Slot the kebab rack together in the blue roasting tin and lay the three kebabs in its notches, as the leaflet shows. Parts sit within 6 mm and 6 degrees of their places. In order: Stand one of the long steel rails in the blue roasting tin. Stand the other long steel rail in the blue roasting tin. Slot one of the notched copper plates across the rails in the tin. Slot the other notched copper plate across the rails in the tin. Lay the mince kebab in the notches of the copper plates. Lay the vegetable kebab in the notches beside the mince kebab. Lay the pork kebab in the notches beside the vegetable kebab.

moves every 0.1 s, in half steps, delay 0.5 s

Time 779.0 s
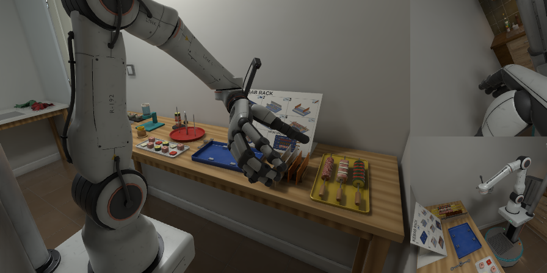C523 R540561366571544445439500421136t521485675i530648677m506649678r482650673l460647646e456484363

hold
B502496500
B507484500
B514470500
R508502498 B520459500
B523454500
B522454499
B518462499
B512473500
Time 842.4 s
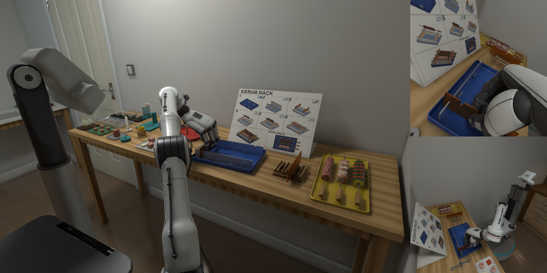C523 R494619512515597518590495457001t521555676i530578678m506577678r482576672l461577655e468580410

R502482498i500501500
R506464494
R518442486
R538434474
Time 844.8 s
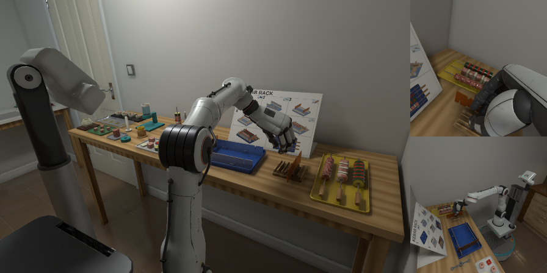C523 R568604465522594525586493450009t521552676i530582678m506582678r482582672l461585655e484556366

hold
R500498498
R500504498
R500514496
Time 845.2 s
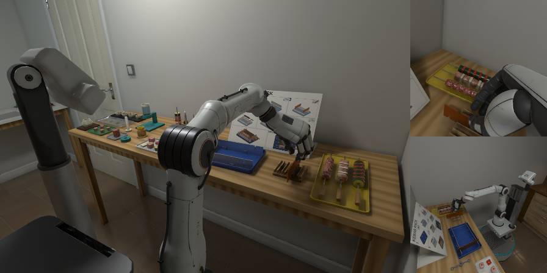C523 R579609457522594525586493450009t521552676i530582678m506582678r482582672l461585655e485556363

R500524496
R500526498
R500524498
R498522498
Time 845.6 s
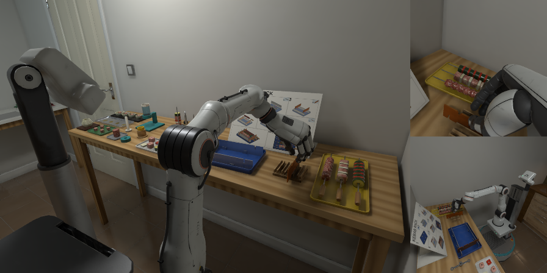C523 R579609457523594525586493449009t521552676i530582678m506582678r482582672l461585655e485556363

R500514498
R500508498
hold
hold
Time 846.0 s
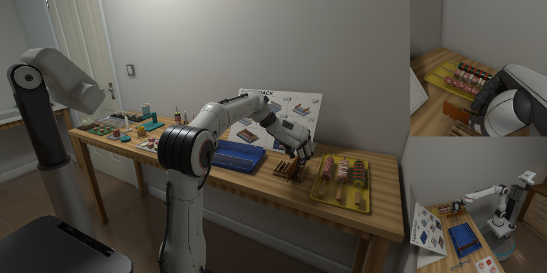C523 R580614457523594525586493449009t521552676i530582678m506582678r482582672l461585655e485556362

hold
hold
R498498500
hold
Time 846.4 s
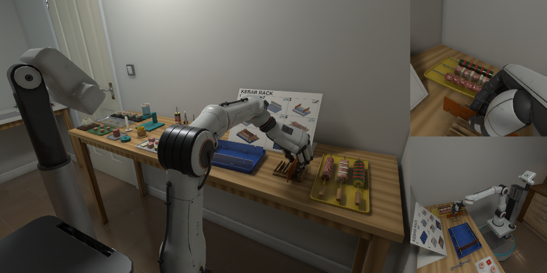C523 R580617457523594525586492449009t521552676i530582678m506582678r482582672l461585655e485556363

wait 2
Rt500503500i500497500m500496500r500496500l500495500
Rt500504500l500494500
Ri500496500m500495500r500495500l500494500
Rt500503500i500496500m500495500r500495500l500496500
